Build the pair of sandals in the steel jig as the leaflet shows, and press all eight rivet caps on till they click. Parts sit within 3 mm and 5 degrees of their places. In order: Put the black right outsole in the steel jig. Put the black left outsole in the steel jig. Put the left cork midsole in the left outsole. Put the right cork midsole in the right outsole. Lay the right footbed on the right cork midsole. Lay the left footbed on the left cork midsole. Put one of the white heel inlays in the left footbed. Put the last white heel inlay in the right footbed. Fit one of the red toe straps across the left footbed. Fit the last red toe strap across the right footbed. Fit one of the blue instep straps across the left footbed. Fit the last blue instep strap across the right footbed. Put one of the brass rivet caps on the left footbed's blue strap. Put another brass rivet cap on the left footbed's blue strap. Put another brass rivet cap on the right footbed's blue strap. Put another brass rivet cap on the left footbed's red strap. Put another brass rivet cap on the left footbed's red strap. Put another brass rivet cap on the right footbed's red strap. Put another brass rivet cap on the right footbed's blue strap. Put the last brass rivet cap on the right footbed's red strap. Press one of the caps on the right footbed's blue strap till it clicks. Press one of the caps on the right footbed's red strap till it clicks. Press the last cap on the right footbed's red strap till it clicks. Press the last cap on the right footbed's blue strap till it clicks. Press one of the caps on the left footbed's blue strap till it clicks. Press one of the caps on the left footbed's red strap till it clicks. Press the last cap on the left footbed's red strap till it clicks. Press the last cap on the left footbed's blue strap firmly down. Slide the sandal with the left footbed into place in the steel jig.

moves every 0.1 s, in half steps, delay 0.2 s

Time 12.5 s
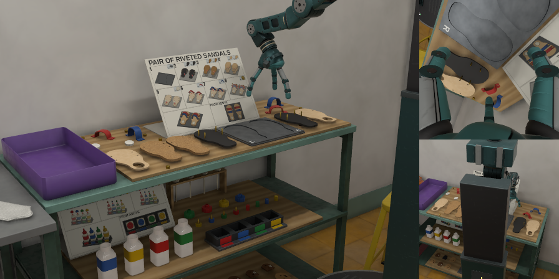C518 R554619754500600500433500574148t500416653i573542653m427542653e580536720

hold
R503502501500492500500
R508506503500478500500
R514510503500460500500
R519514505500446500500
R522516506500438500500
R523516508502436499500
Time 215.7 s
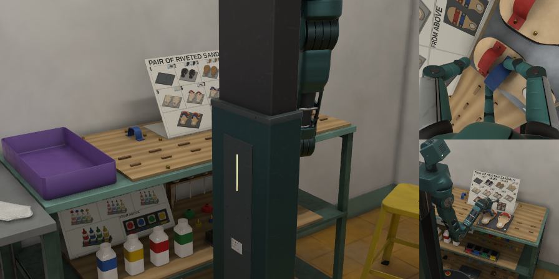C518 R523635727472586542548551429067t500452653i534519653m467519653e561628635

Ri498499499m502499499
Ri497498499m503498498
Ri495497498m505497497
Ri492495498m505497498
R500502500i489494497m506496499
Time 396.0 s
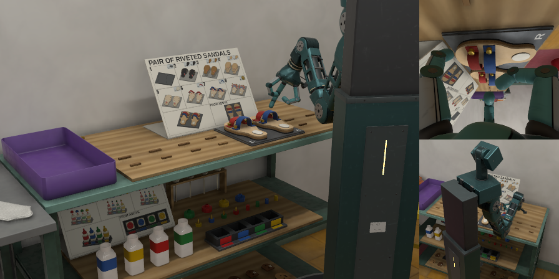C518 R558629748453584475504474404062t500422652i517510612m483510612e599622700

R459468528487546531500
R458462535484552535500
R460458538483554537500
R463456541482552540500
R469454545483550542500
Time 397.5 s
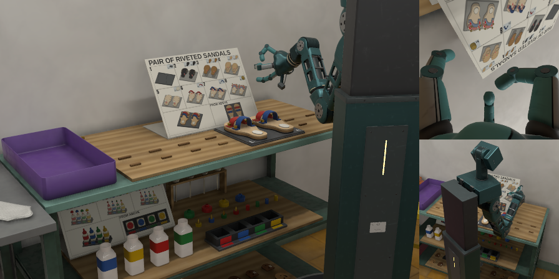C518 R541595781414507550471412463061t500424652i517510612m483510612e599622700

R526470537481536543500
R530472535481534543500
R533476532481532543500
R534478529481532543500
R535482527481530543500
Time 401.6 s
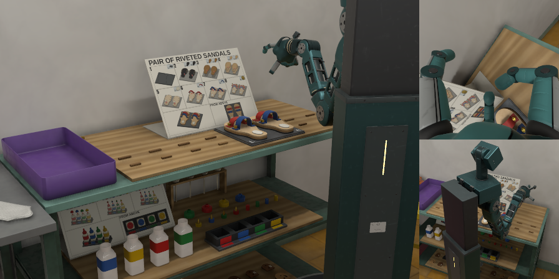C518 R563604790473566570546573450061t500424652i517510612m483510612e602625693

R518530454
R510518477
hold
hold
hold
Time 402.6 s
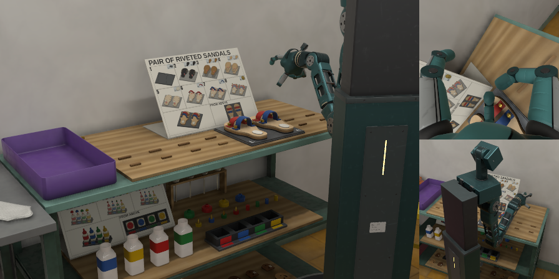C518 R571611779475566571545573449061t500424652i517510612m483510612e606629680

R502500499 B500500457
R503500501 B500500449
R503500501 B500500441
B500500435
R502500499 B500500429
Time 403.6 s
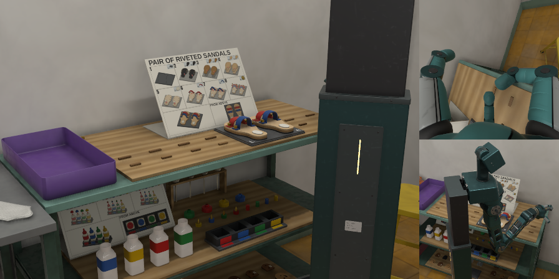C518 R635611783509566575517573434061t500424652i517510612m483510612e622629679

B500500416
B500500417
B500500421
B500500425
B500500430
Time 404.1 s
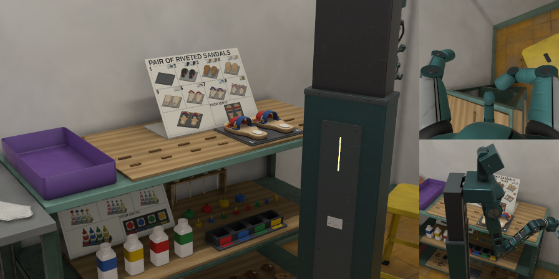C518 R671611772528566570499573431061t500424652i517510612m483510612e631629675

B500500436
B500500444
B500500452
R498500501 B500500461
B500500470
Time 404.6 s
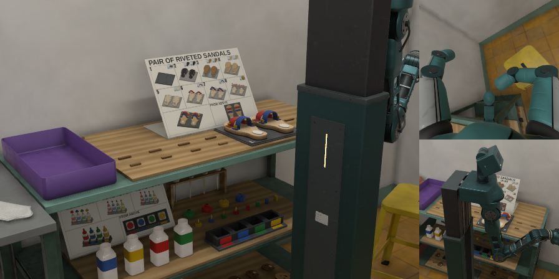C518 R698611755543566562484573433061t500424652i517510612m483510612e637629670

B500500480
B500500489
R499500503 B498500497
B491500500
B481500501
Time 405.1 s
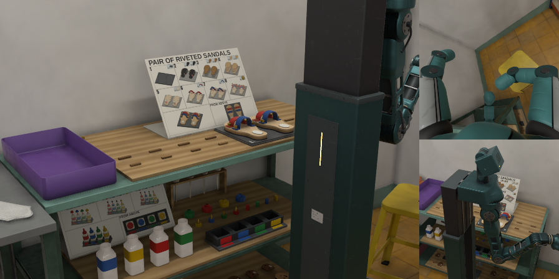C518 R705612749547566559479573435061t500424652i517510612m483510612e639629668

B472500500
B463500500
B455500500
B448500500
B442500500
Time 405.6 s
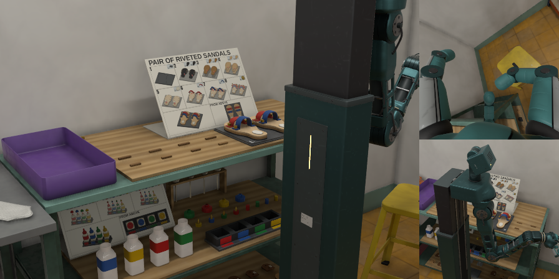C518 R692612741547566559479573435061t500424652i517510612m483510612e626629659

B436500499
B432500499
B429500499
B428500500
R500500500 B427500500
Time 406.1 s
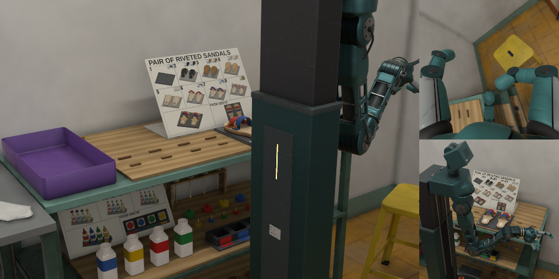C518 R664611722547566559479573435061t500424652i517510612m483510612e598629640

B428500500
B431500499
B434500499
B438500499
B444500500
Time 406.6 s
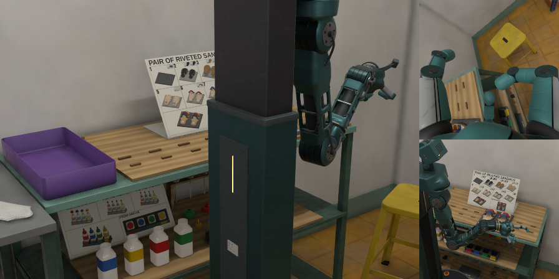C518 R634611700547566558479573435061t500424652i517510612m483510612e568629619

B451500500
B460500500
B468500500
B477500500
B486500500
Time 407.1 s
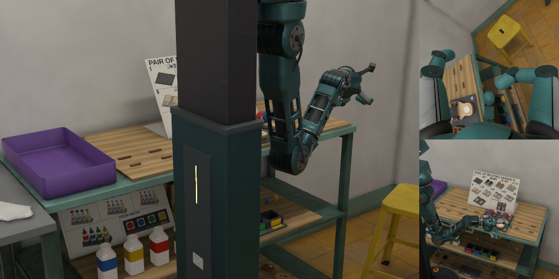C518 R614611687548566559479573435061t500424652i517510612m483510612e548629605

hold
B499500505
B500500512
B500500522
B500500530
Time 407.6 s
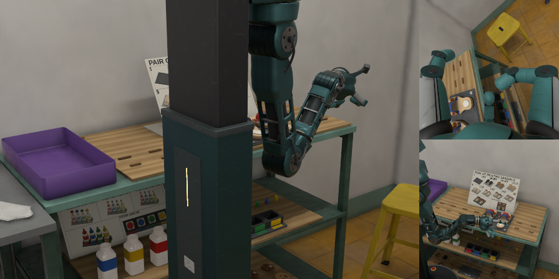C518 R610612687546566559481573434061t500424652i517510612m483510612e545629603

B500500538
R498500501 B500500545
R499500503 B500500552
B500500558
B500500564
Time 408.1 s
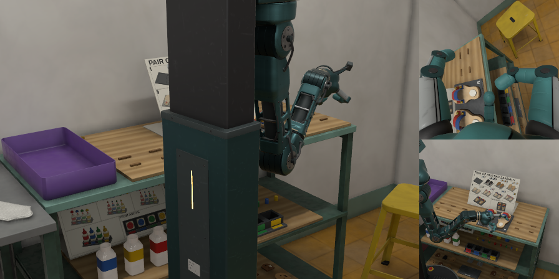C518 R594611698538566565490573432061t500424652i517510612m483510612e542629607

B500500569
R498500501500498500500 B500500574
B500500578
B500500582
B500500584
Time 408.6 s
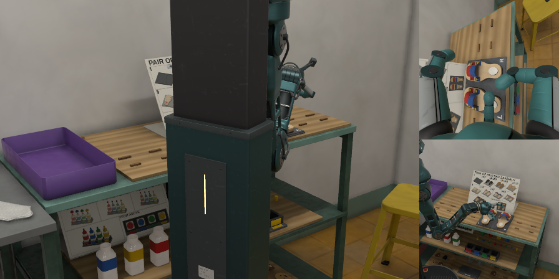C518 R562611714519566573508573432061t500424652i517510612m483510612e534629612

B500500586
B500500587
B500500587
B500500587
B500500586
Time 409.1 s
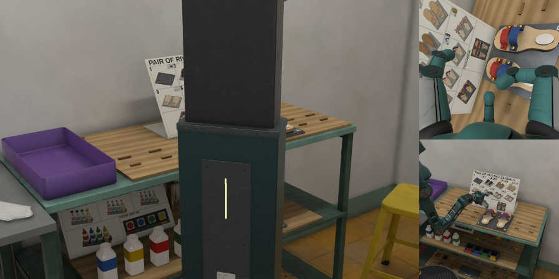C518 R519611721496566575528573437061t500424652i517510612m483510612e524629616

B500500583
B500500580
B500500576
B500500572
B500500566
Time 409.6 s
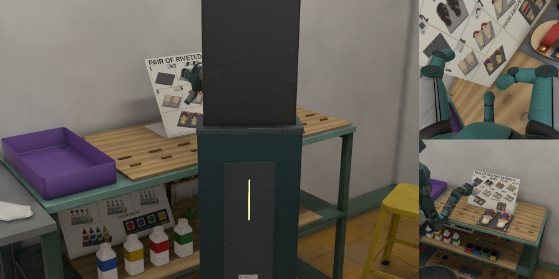C518 R474611714473566570547573450061t500424652i517510612m483510612e513629616

B500500560
R502500499 B500500554
B500500547
B500500540
B500500532
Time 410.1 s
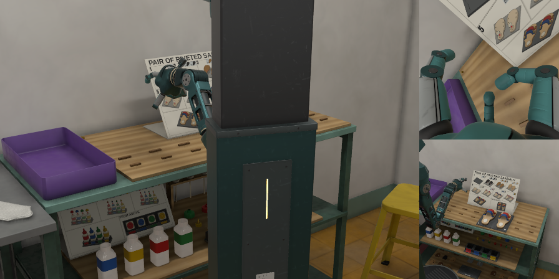C518 R451611703460566564555573459061t500424652i517510612m483510612e506629614

R501500502 B500500525
B500500516
R503500501500502500500 B500500508
R503500501
hold
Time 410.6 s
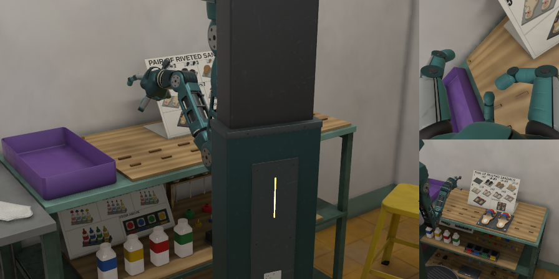C518 R441611697456566561558573463061t500424652i517510612m483510612e503629613

hold
R484510504496498495500
R465522510490496491500
R446536516483494485500
R433544521477494481500
R423550523475492480500
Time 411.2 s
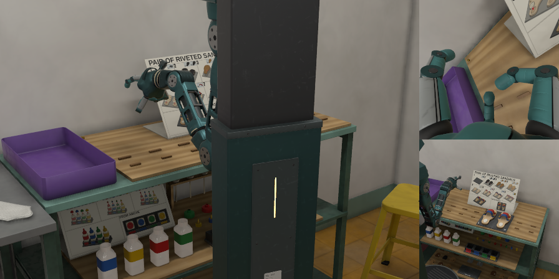C518 R437615699458570557562569461061t500424652i517510612m483510612e499627618

R421552524475492480500
R421552524475492480500
R419552523475490480500
R419554523473490481500
R419552525473490483500
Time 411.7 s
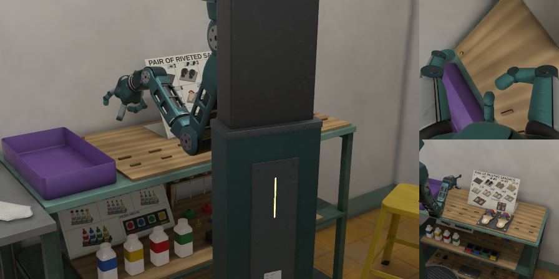C518 R417629704469588536575546452061t500424652i517510612m483510612e483618633

R426548524476490484500
R433544521479490487500
R450534516483494490500
R465522510489496494500
R483510505
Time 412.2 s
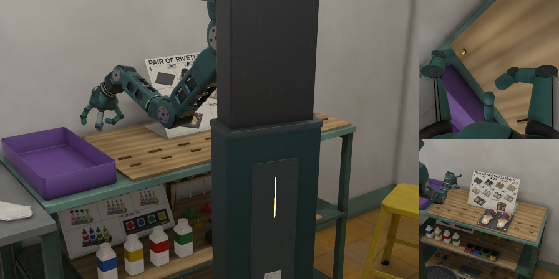C518 R397642710483598512585521452061t500424652i517510612m483510612e467600647

hold
hold
hold
hold
hold
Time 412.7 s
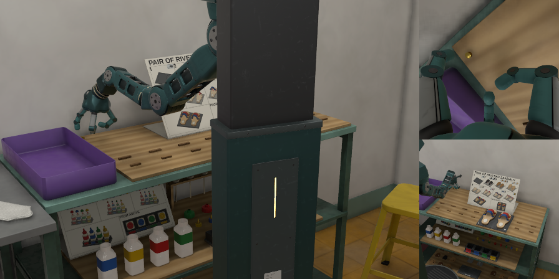C518 R395644710483598510586519452061t500424652i517510612m483510612e465597649

hold
R501516502
R501530502
R501534502
R500526500
R500518500500498500500
